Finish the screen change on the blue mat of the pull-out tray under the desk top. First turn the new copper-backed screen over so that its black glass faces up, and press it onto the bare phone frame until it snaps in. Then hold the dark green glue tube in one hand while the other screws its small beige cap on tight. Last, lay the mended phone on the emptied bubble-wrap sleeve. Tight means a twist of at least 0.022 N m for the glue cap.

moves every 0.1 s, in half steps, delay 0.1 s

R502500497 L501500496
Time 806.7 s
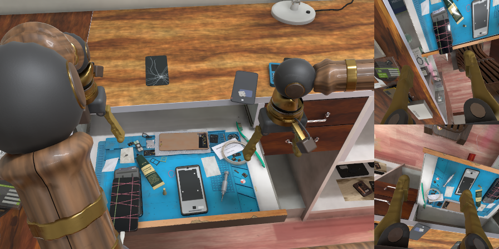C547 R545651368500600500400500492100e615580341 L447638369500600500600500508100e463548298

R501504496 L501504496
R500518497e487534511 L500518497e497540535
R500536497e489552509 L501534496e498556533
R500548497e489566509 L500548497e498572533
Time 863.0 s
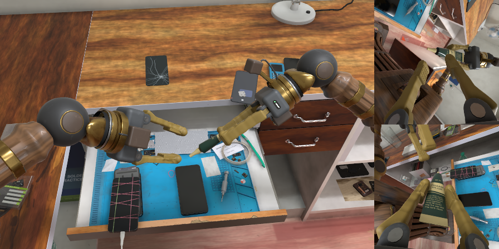C547 R514626360421552467497551586028e619633349 L493623352573562527520442579038e408593271

R485524494582442520500 L477512494413420519500e541446556
R491516496557460514500 L486512495424424520500e550436553
R496508495531476508500 L498512499437432519500
R498502496515490503500 L521514505458450514500
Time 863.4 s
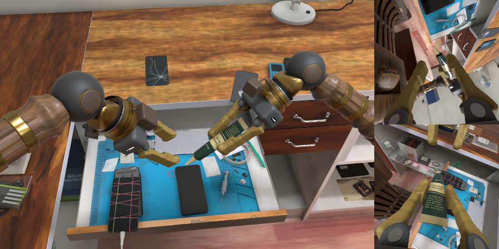C547 R512631360426559468465507593028e613635350 L489625352554582520483487598039e414584275

L541516512477470508500
L547516514490486503500
L541514512
L527506507
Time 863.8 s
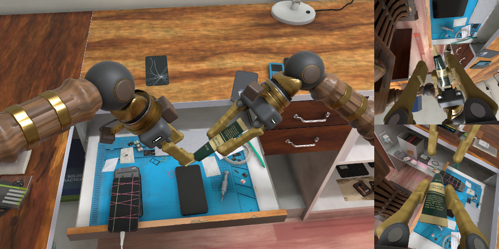C547 R511631360426559468463503593028e612635350 L495628354546587516466500594039e423574281

hold
hold
L501498496
hold
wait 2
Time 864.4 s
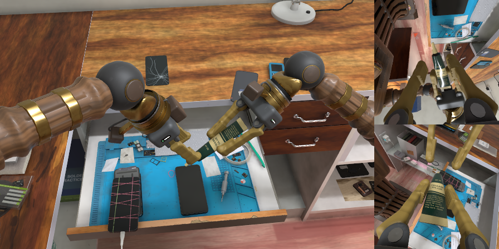C547 R511631360426559468463503593028e612635350 L498628355547587517466500594039e426572283

hold
L500498497
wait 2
L503508500499500502500
L507518500
L515532503499500504500e521502550
L519538504499498504500e525502555
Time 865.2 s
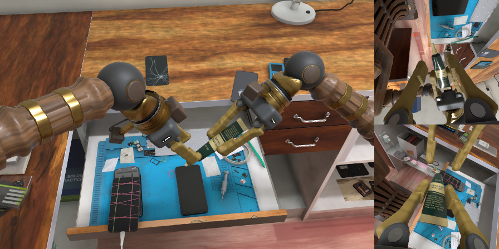C547 R511631360426559468463503593028e612635350 L498630355546587516466500594039e426572284

L519538504499498504500
L516530502
L510518500
hold
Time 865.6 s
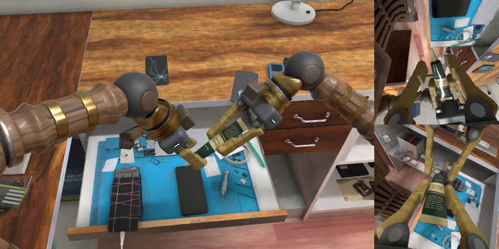C547 R511631360426559468463503593028e612635350 L501636357544588516465500594039e429571288

L502502497500500500500
hold
hold
L500498497500500500486
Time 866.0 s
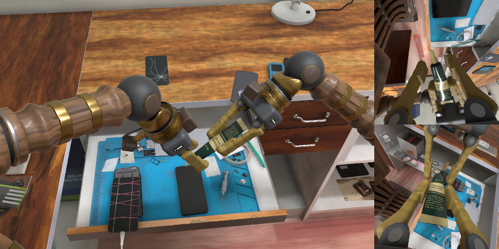C547 R511631360426559468463503593028e612635350 L502637357544588516465500594039e429571288

hold
hold
hold
L501498498500500500493
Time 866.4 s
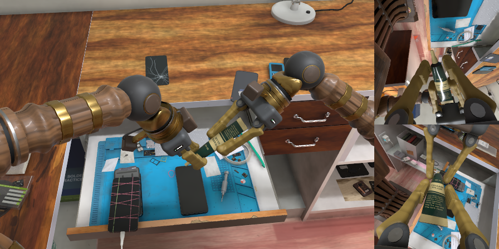C547 R511631360426559468463503593028e612635350 L502637357544588516465500594025e429571289

hold
hold
hold
R500498493500498500510
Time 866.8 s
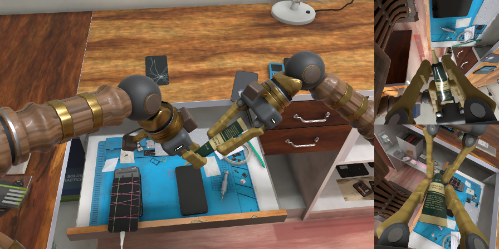C547 R511631360426559469463503593028e613635350 L502638357544589515466501594021e429571289

R500498493500498500505
L500498497
hold
R500498497500500500517
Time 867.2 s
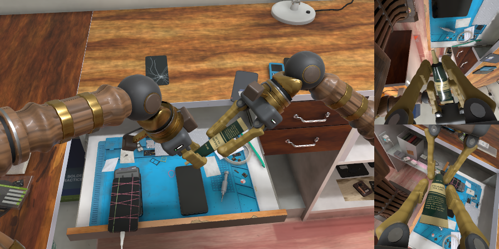C547 R511631360426559468462503593033e613635350 L502638357544589516466501594022e430571289

hold
hold
hold
R508494499
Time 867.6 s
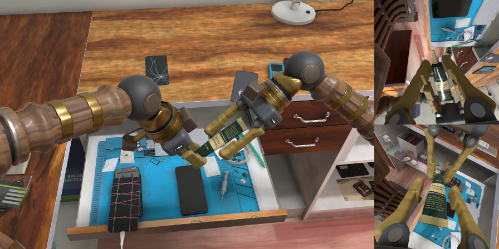C547 R511631360426559468462503593050e612635350 L502638357544589516465501594022e429571289

R519486504 L498500496
R536472511 L484510491
R552456520e523468499 L466528483502502501500
R561448524e528458498 L442548485504508505500
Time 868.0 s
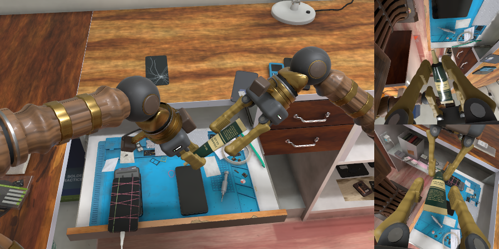C547 R515628361426559468462503593050e614634350 L501638356544589516466501594022e429571288

R566444525e530456497 L427564499509520514500
R556454521e517472497 L421576527516538526500
R541466515 L424582558522558538500
R523482506 L427582581525572545500
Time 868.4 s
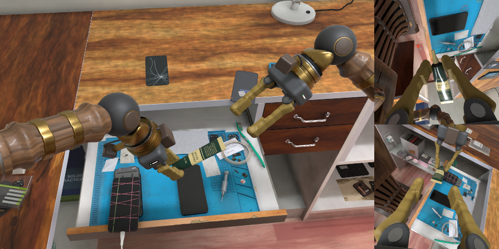C547 R525620365426559468463503593050e621627349 L489649358538591515479492598022e423577287

L429582592524578549500e540540612
R504496498 L430580595519582548500
L430580595515582550500
L431580596511584550500
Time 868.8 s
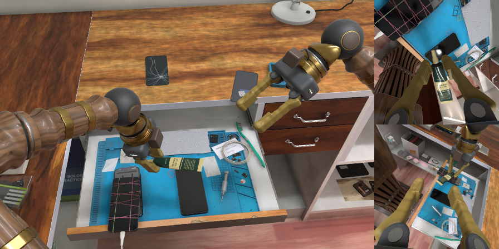C547 R527618366426559468463503593050e622626348 L477664374519597514528481594022e427582301

L434580595508584547500
L441582596503578544500e563580607
L451586595502566538500
L466588589502550528500
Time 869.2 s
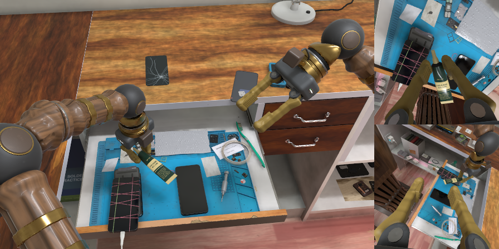C547 R527618366426559468463503593050e622626348 L466678391499599512572492569022e435589316

L481588578503532517500
L491580557503518510500
L497570535504508505500
L501556516
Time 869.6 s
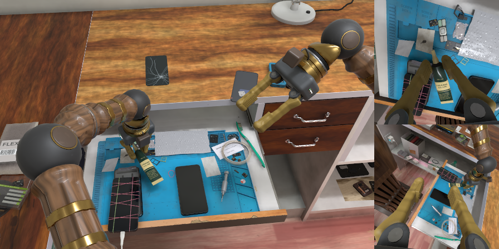C547 R527618366426559468463503593050e622626348 L462693403491599513584500555022e444602328

L502542504
L503530500
L501518498
L502510497
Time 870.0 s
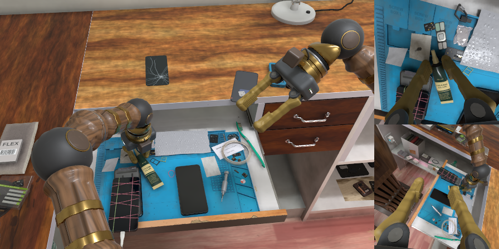C547 R527618366426559468463503593050e622626348 L462700405490598514584500554022e447607331

hold
hold
hold
hold
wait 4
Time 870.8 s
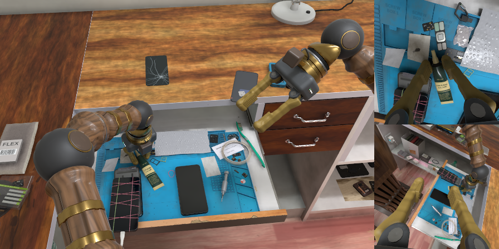C547 R527618366426559468462503593050e622626348 L463701405490598515584500554022e447608331

L501496496500500500510
hold
L501496496500500500509
hold
L501494496
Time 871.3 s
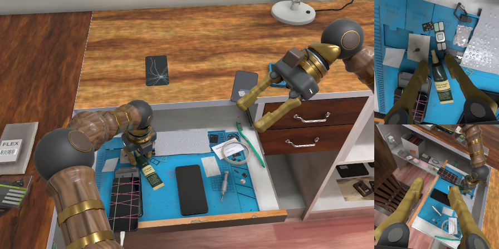C547 R527618366426559468462503593050e622626348 L463701405491599514584500554033e447608331

L501488496e510528510
L501472496e508518506
L502454494502502501500e503508502
L513444482505506504503e505482496
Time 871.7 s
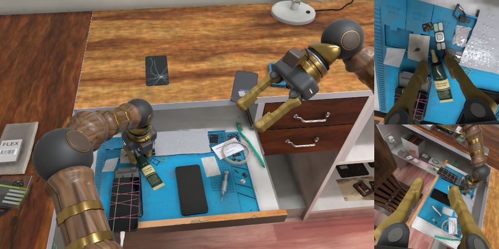C547 R527618366426559468462503593050e622626348 L463700406491599514584500554033e446608331

L533444465511512505500e503464490
L558456443518518506506
L578468426524524508500
L590480412526528509512e529438487
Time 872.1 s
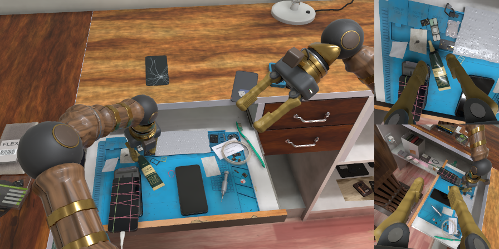C547 R527618366426559468462503593050e622626348 L467691401490597520587499549042e445599327

L594490407527530510500e541446495
L593498409526530509517e548462502
L589506414526530509500e546480511
L587508417526528509519e542500520
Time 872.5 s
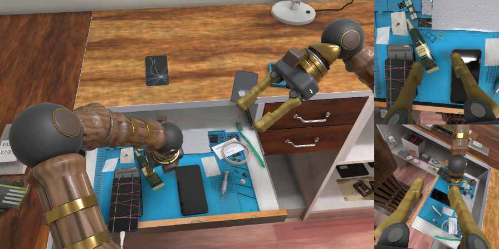C547 R527618366426559468462503593050e622626348 L482689387489592538594497533064e450586323

L586510419526526509500e537516527
L575508426521524508510
L562508441517520507500
L542504459512514504500
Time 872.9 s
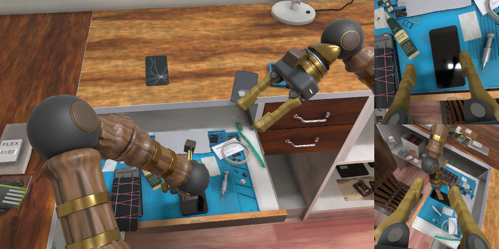C547 R527618366426559468462503593050e622626348 L496690374492585552598499517089e456585325

L522502476508506503500
hold
hold
hold
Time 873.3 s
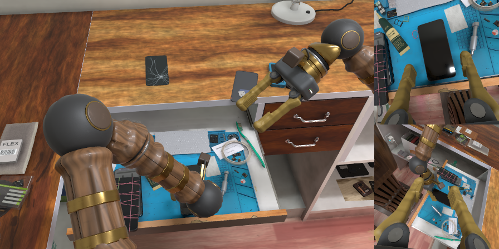C547 R527618366426559468462503593050e622626348 L502691369493582557599500512089e459586327

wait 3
L498502499
hold
L498502496
hold
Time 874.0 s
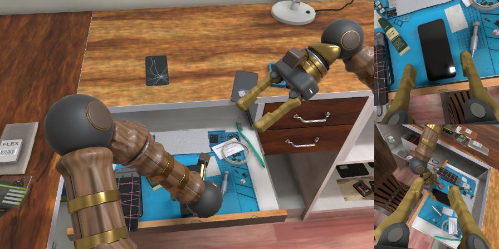C547 R527618366426559468462503593050e622626348 L502691369493582557599500512089e459586327

hold
hold
hold
L499508504
L498520513
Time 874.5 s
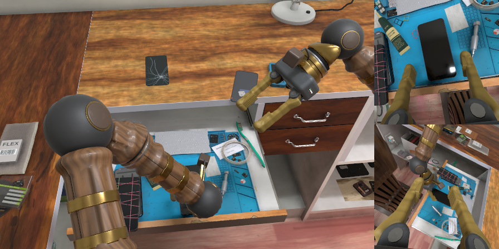C547 R527618366426559468462503593050e622626348 L501691369493582557599500512089e459587327

L498536520
L498542523500502500500
L498544516
L499538509
